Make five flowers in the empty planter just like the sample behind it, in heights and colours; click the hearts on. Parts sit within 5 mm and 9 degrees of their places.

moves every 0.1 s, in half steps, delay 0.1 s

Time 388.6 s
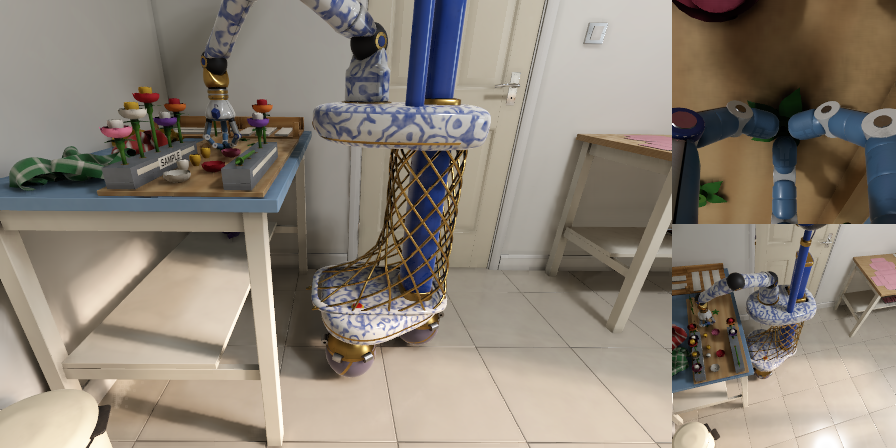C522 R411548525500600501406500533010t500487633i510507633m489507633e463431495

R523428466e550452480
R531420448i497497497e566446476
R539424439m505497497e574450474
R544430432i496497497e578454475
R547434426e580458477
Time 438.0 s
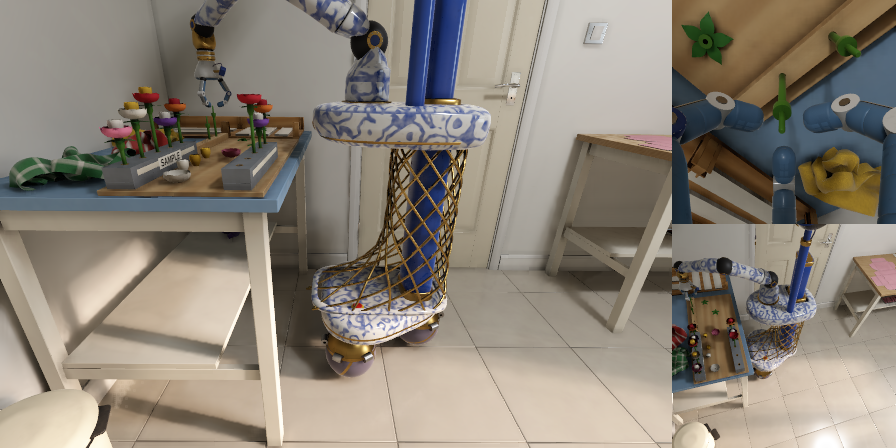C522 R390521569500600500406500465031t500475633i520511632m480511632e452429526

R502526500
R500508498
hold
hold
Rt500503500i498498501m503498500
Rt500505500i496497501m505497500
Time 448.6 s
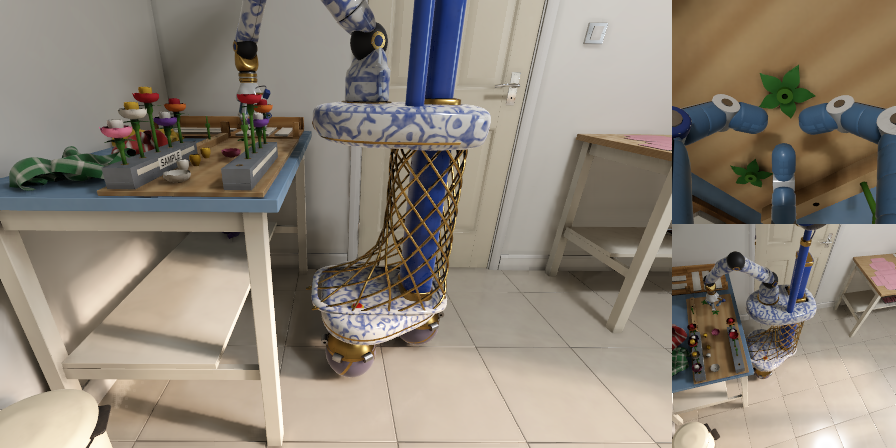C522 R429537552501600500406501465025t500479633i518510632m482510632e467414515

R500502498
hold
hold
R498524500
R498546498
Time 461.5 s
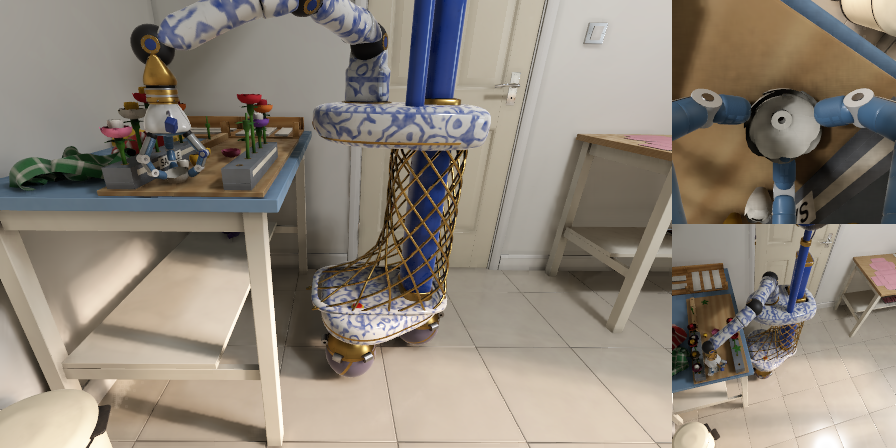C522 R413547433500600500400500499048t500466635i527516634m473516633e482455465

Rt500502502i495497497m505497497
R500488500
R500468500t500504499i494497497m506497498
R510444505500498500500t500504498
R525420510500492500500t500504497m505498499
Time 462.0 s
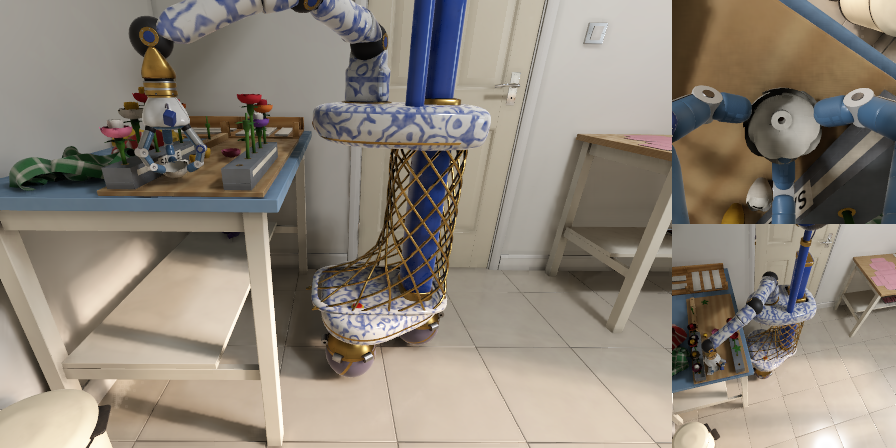C522 R413543433500600500400500499047t500467636i528515633m475514632e482453466

R539404515500484500500e548422502
R547400518502480500500
R556404521502476500500
R566412526502476498500
R576422531502476498500
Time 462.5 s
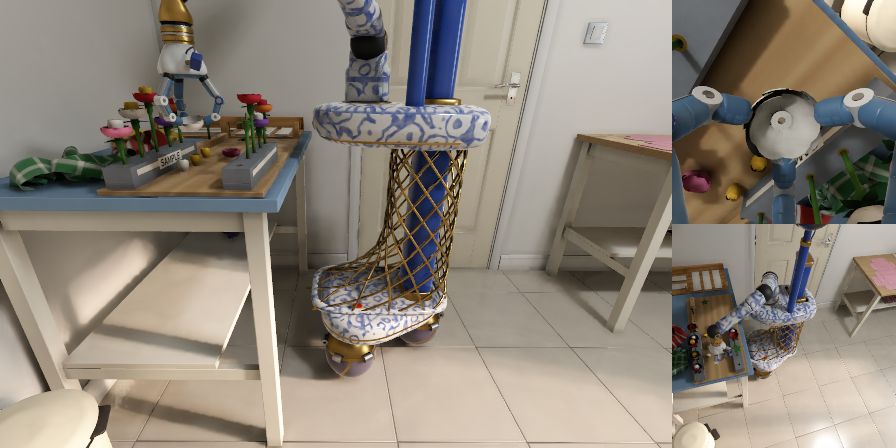C522 R424520437499600499401499484046t500467635i528515633m475515632e495431468

R583434533502476500500e575424535
R581446533502480500500e571434536
R572460528502488498500e557448535
R550480520502494498500
R523502508
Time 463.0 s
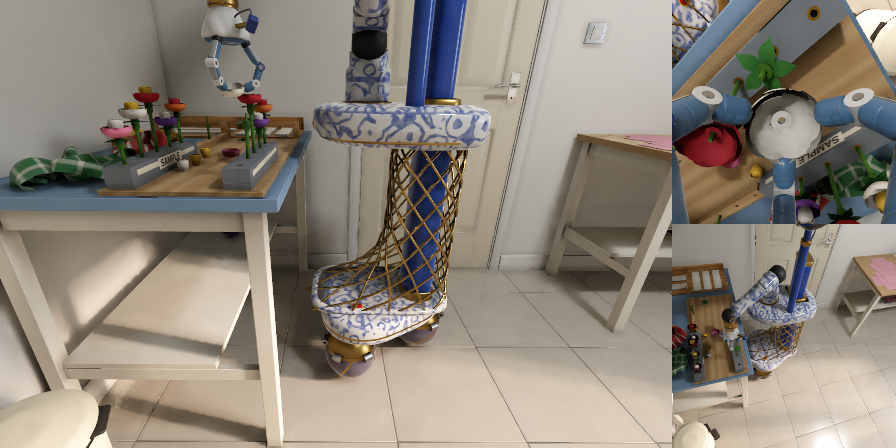C522 R445504446499600499406498466046t500467635i528515633m475515632e514411478

R506512503
R498508500502500498500
R500502500502500498500
hold
hold
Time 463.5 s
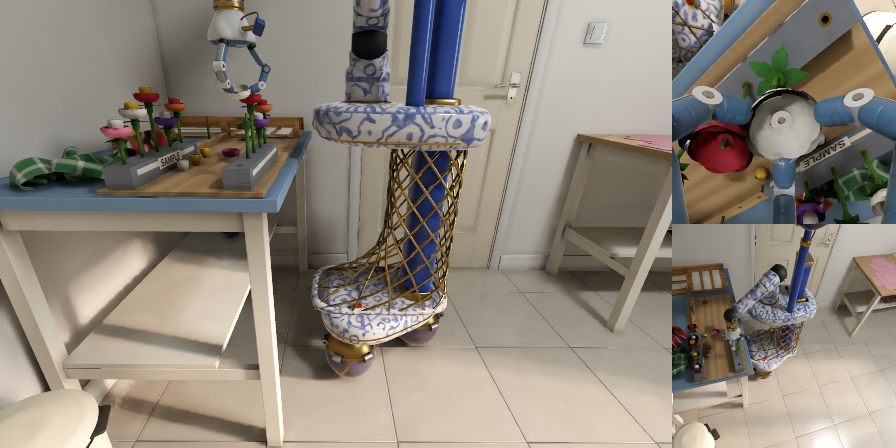C522 R448505447500600500406500465046t500467635i528515633m475515632e516410478

R496494502488500499500
R494488503478500500500
R494486505470500499500
R496490504468500497500
R490496503476500498500
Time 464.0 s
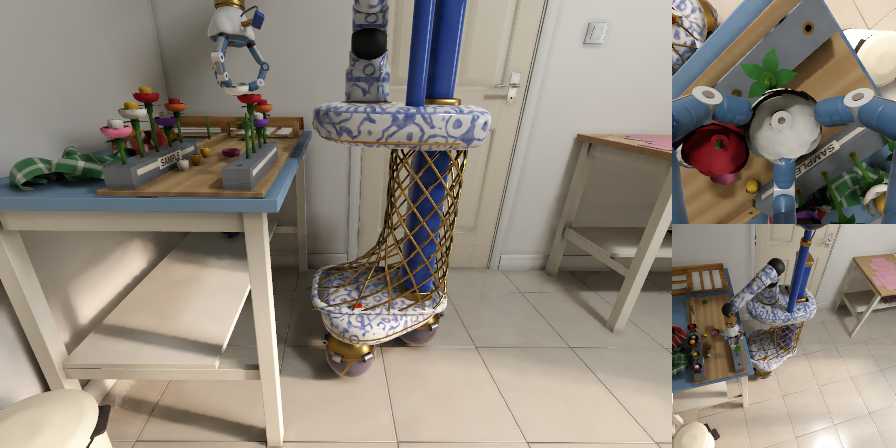C522 R447503447501599483406495466046t500467635i528515633m475515632e514405484

R486502503484500499500
R490510501
R498514502
hold
R500502500
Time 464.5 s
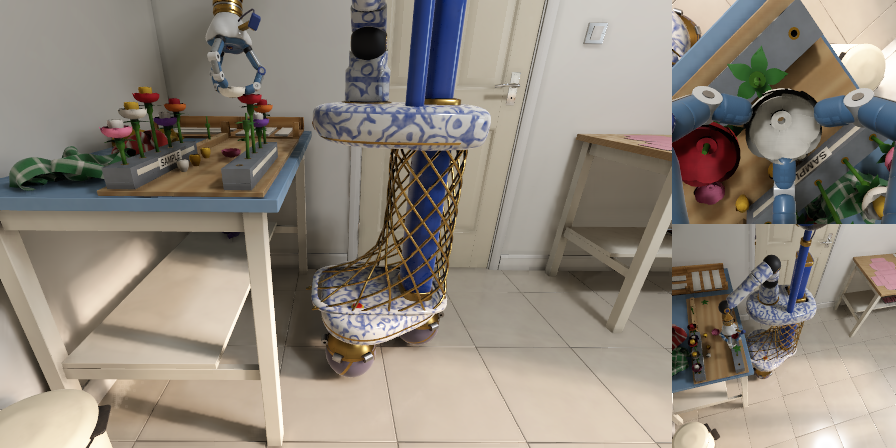C522 R445505447502596473406492467046t500467635i528515633m475515632e509403489

hold
R500500500
R502502500t500502500
R512508499
R522518500498500500500
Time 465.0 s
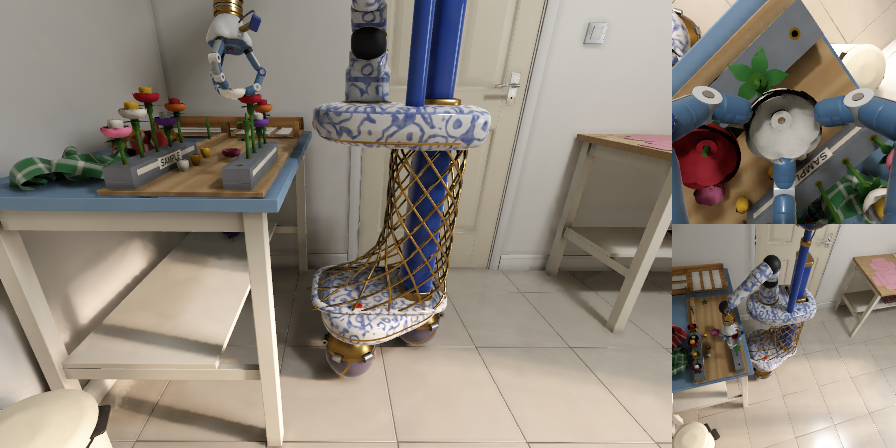C522 R445505447502596473406492467047t500467635i528515633m475515632e509403488

R526522500e512500497
R524522500
R514522499
R506524499
R500520500
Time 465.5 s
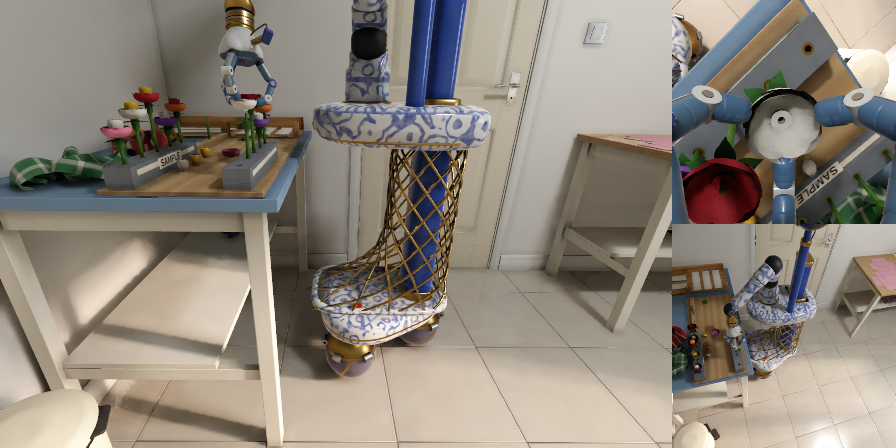C522 R450511446502596472406492467047t500467635i528515633m475515632e511404488

R500516500
R499520494
R499522490t500502499m504497498
R501512492t500502499m504497499
Rt500502498i495497498m504498499
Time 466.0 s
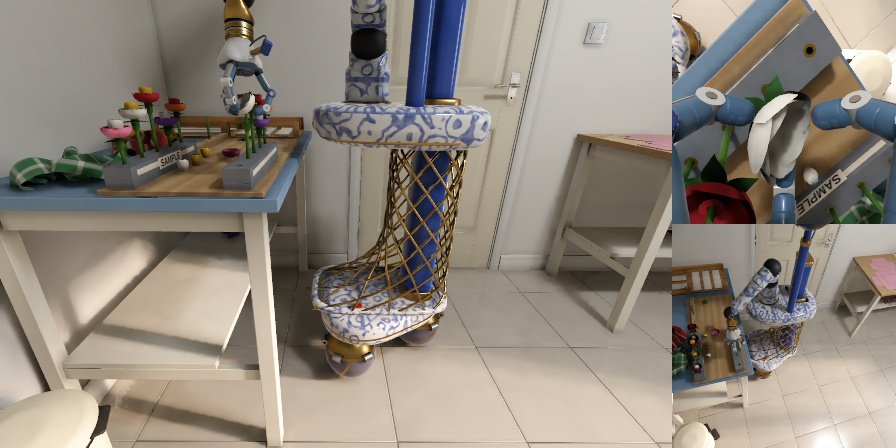C522 R450516445502596473406492467040t500469634i524514631m478513631e509406485

R500500500t500505497i495497500m505497500
Rt500504499i501500502m499500502
Rt500506500i498499502m502499502
Ri498498502m502499502
Rt500504500
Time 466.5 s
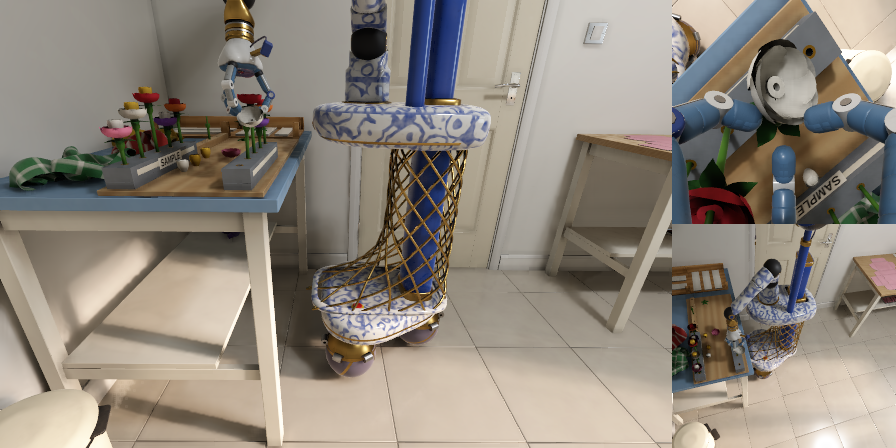C522 R450516445502596472406492467031t500475633i520512632m481511632e509406485

Rt500504500i496498500m504498500
Rt500504500i495498500m504497500
Rt500504500i495498500m504497500
Rt500504500i496497500m504497500
Rt500504500i495497500m505498500
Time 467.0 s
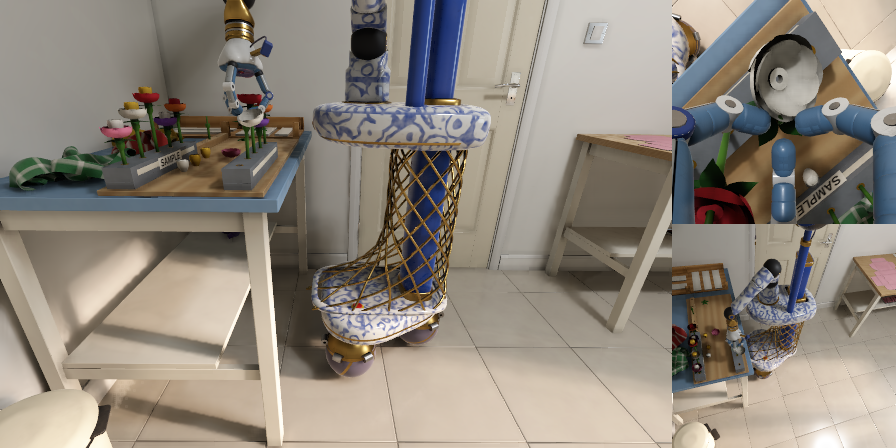C522 R450516445502596472406492467018t500481633i514509633m486507633e509406485

Rt500504500i495497500m505498500
Rt500505500i495497500m505498500
Rt500505500i495497500m505497500
Rt500505500i495497500m505497500
Rt500505500i495497500
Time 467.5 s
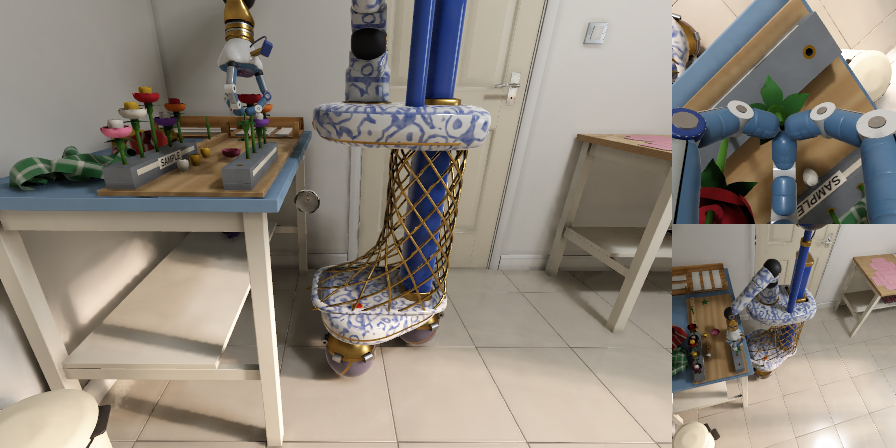C522 R450516445502596472406492467003t500488633i508504633m493504633e509406485

Rt500503500i498499499
Rt500502498i496498496m503498497
Rt500503497i494496494m505497495
hold
Rt500504498i493496496m506497496
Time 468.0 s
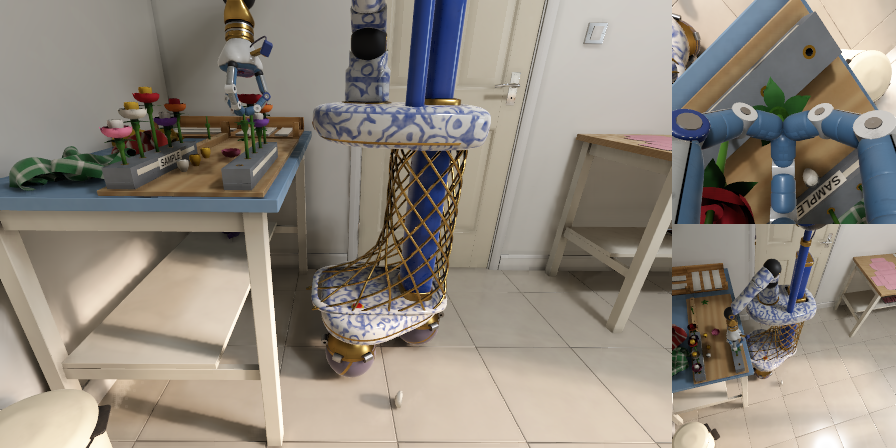C522 R450516445502596472406492467000t500490633i507504633m494503633e509406485

Rt500504498
Rt500503498i494497497m505498497
Rt500504498i494497496
Rt500503498
hold
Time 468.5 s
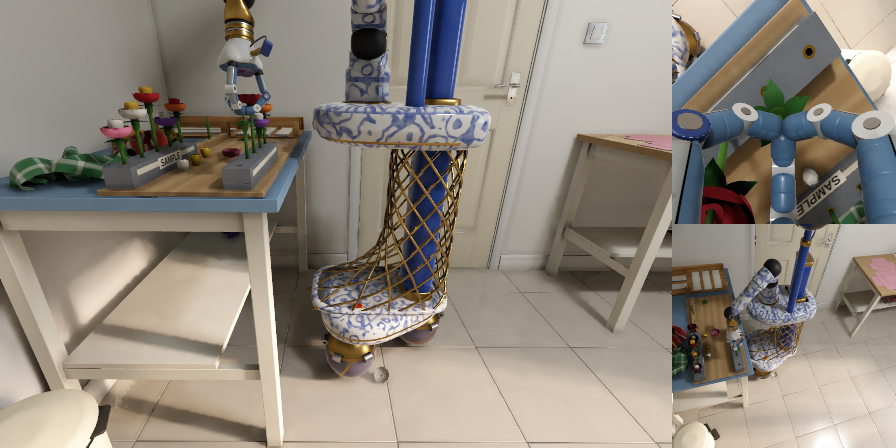C522 R450516445502596472406492467000t500491633i506504633m495502633e509406485

Rt500504497i494496495m505497496
hold
hold
hold
hold
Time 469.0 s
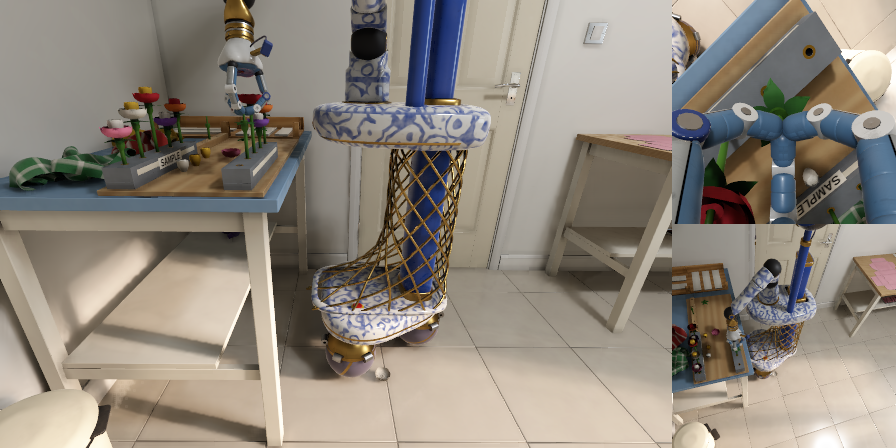C522 R450516445502596472406492467000t500490633i506504633m495502633e509406485

hold
hold
hold
hold
hold
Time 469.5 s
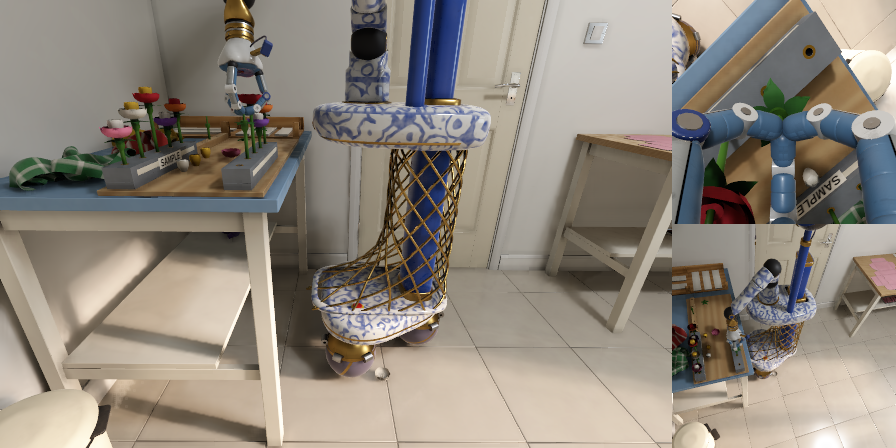C522 R450516445502596472406492467000t500490633i506504633m495502633e509406485

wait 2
Rt500502499i497498498m503499498
Rt500501500i499500500m501500500
Rt500499500i501500500m499501500
Rt500498500i502501500m498501500
Rt500497500i503501500m497501500
Rt500496500i503502500m497501500
Rt500492500i508505500m491505500
Rt500488500i511507500m488508500
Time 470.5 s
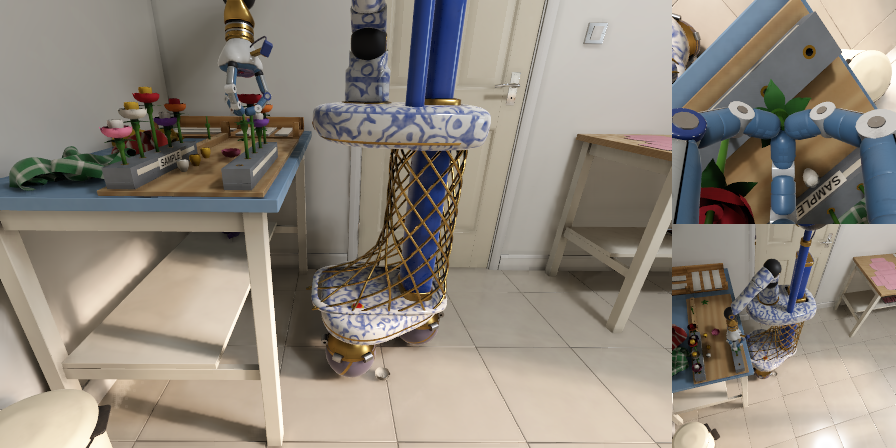C522 R450516445502596472406492467005t500488633i509505633m492504633e509406485

Rt500491500
Rt500496500i506503500
Rm497502500
hold
hold
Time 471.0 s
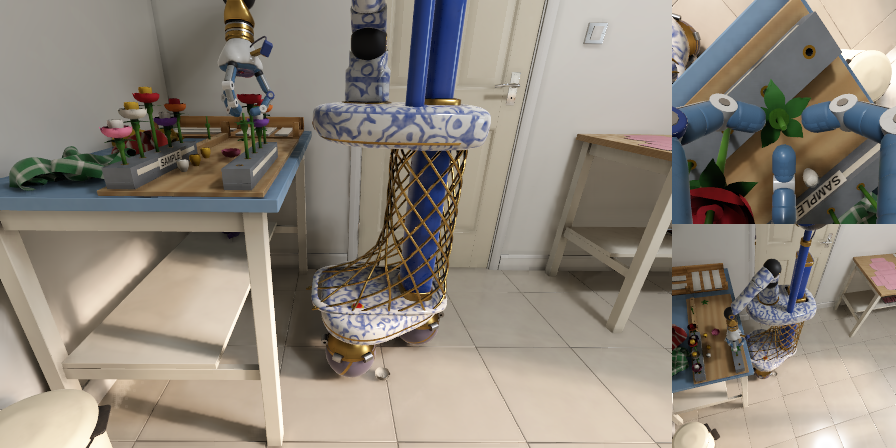C522 R450516445502596472406492467029t500477633i520511633m481511633e509406485

hold
R500488500
R500470500
R497446506
R493422513
R481424532502500500500e513474533
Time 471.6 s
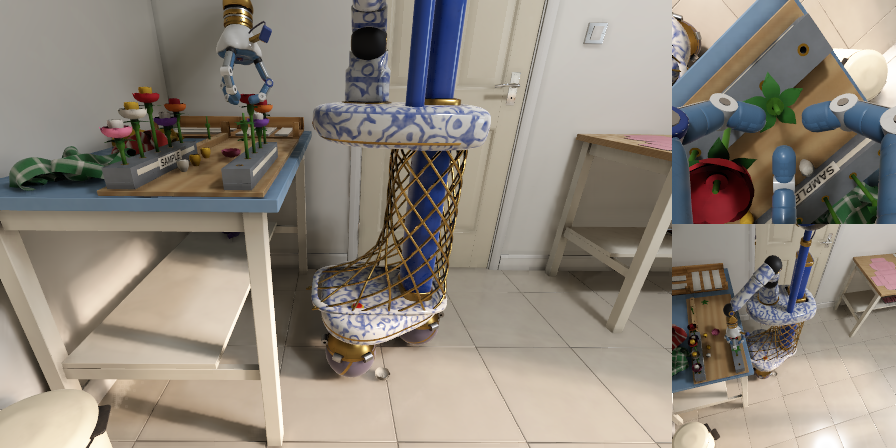C522 R450508445501596472406492467030t500477633i520511633m480512633e511404488

R464450563506500501500e496484526
R451482582508500501500e478494518
R446504592508500499500e467502509
R448516592508500499500e462508503
R448520592508500501500e460510501
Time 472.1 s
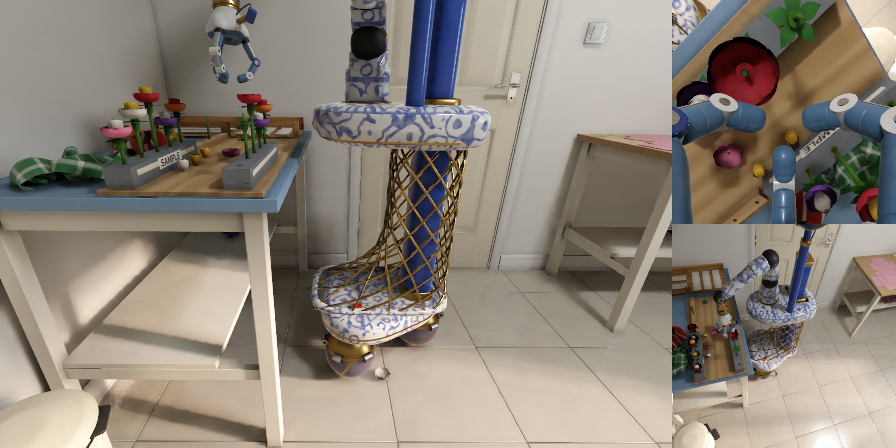C522 R440499462501597476406493466030t500477633i520511633m480512633e508400495

R448520592508500501500e458512500
R448518590510500501500e456516500
R448520592510500501500e452518502
R448520592508500501500e449520504
R448520594508500503500e447522505
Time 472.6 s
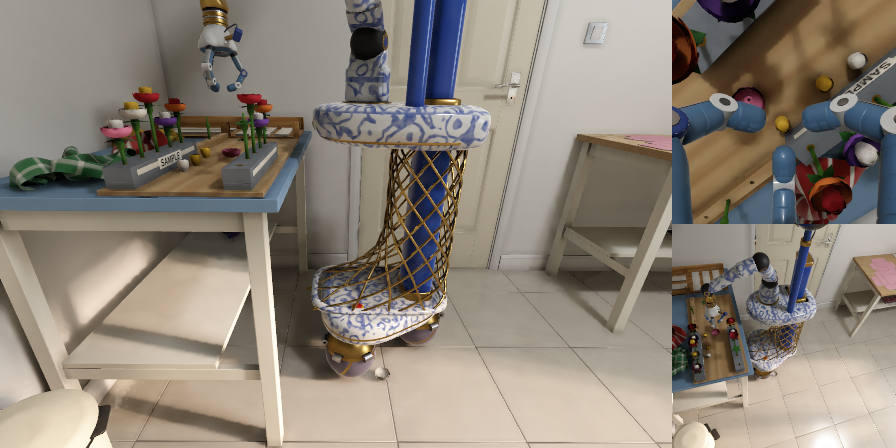C522 R424506490502599484406496466030t500477633i520511633m480512633e496403495

R448520592510500503500
R448518592510500501500
R448518590508500501500
R448520592508500503500
R448520592510500503500e442536519
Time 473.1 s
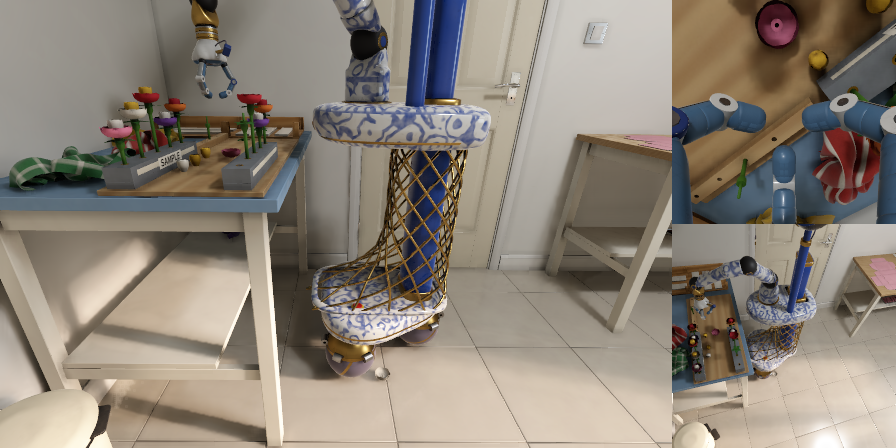C522 R410511515501600491406498465030t500477633i520511633m480512633e480410499

R448520590510500503500e444540519
R448520590508500503500e443540529
R450520590506500503500e445538537
R450524590506500503500
R455526576
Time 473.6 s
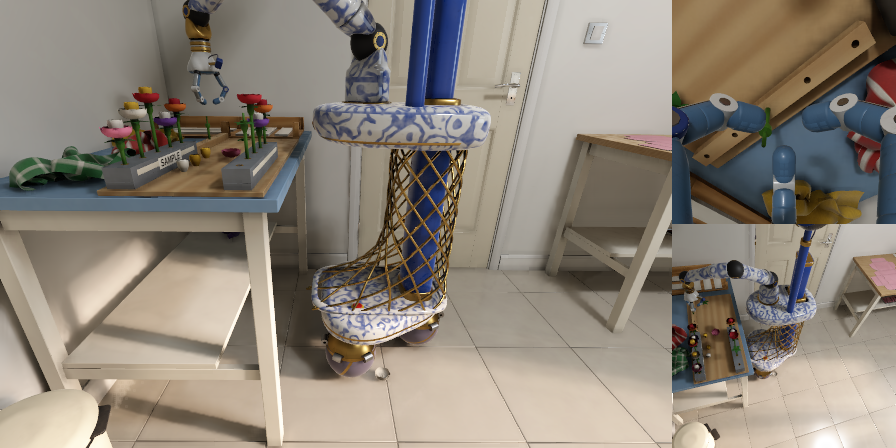C522 R398516538501600498406500465030t500477633i520511633m480512633e464421507

R469526554
R483520531
R493510513
hold
hold
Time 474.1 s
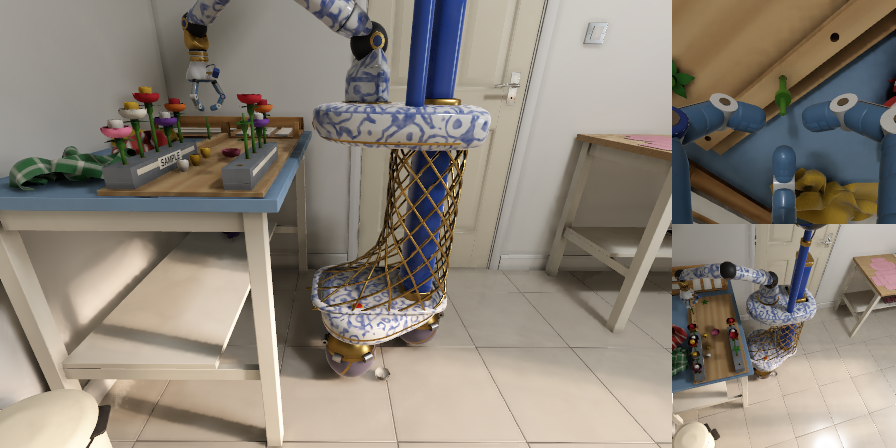C522 R390522551500600499406500465030t500477633i520511633m480512633e456428515

hold
R500510498
R500522500
R500534500
R498542500
R500546500e486526495
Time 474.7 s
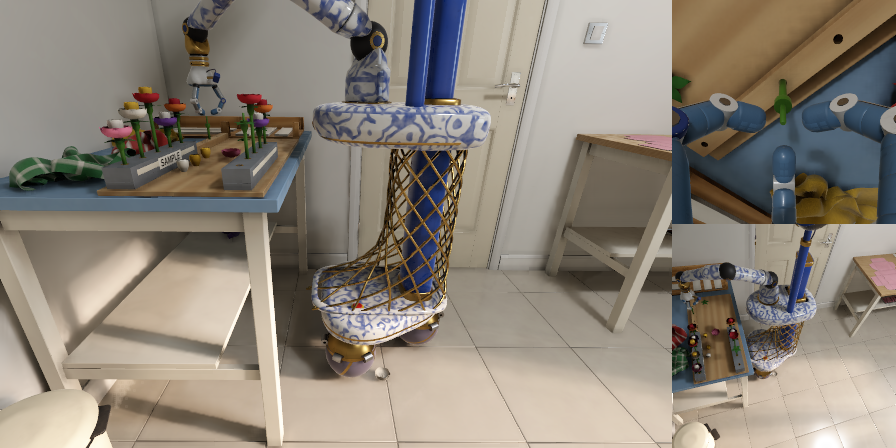C522 R390526551500600499406500465030t500477633i520511633m480512633e455430515

R500542500
R500524498
R500508500
hold
hold
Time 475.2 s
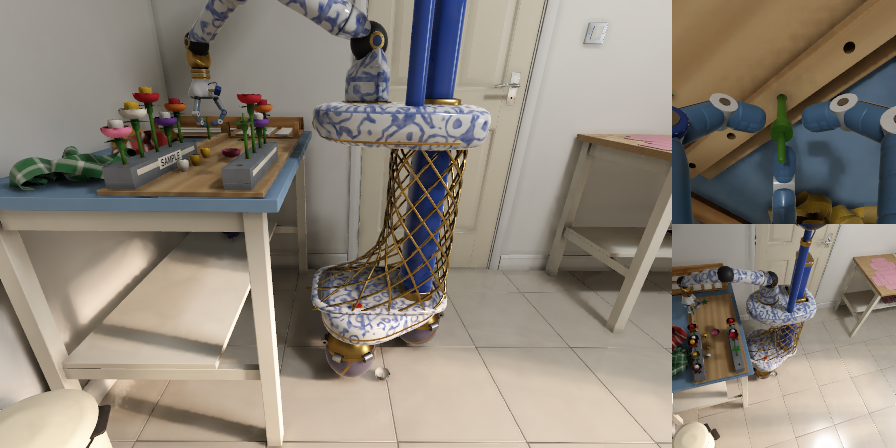C522 R390535551500600499406500465030t500477633i520511633m480512633e452434514

Rt500504500i497498500m503498500
Rt500506500i495497500m504497500
Rm504497500
Rt500504500i495497500m505497500
Rt500504500i495497499m505498500
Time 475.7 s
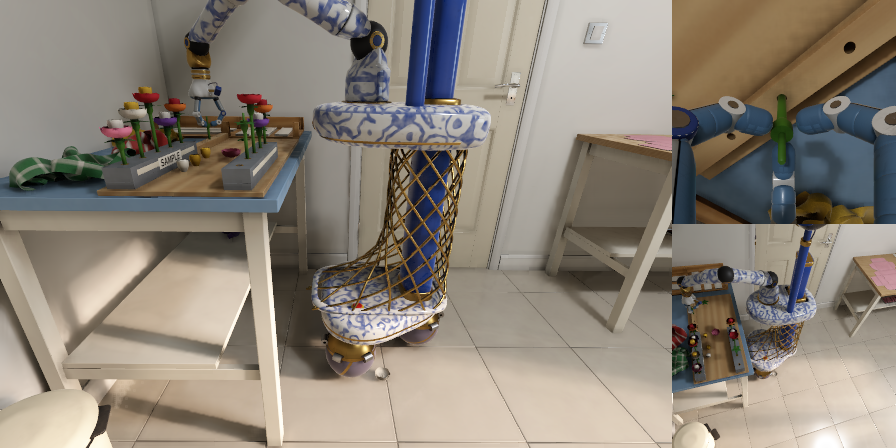C522 R390535551500600499406499465020t500483633i516509633m484509633e452434514

Ri495497499m505498500
Rt500504499i495497499m505497499
Rt500501499i498499499m502499499
Rt500502498i496498497m504498497
Rt500504496i493497494m506496494
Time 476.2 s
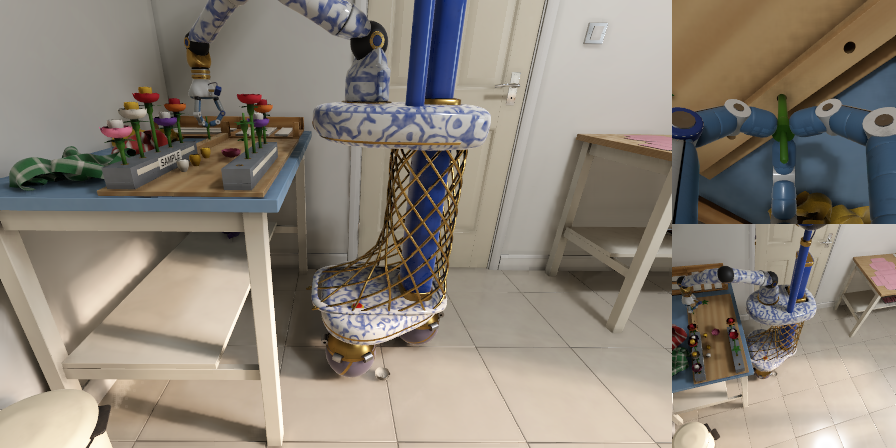C522 R390535551500600499406499465012t500486633i512506634m488507633e452434514

R500496500t500505496m507496494
R500480500i493497495
R502460498m506497496
R509440485t500504498
R517430467i494497496
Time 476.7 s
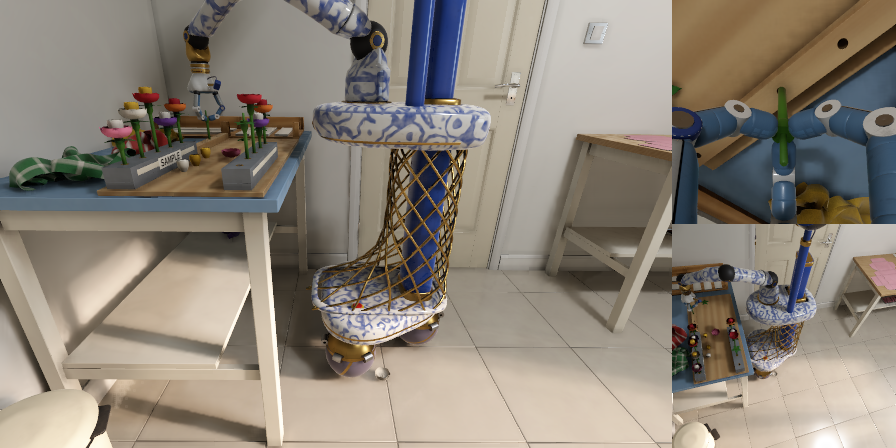C522 R390529550499600499406499465011t500486632i511506632m488507632e454432514

R529438442
R539456419e553462446
R544470409
R546476406
R546478406
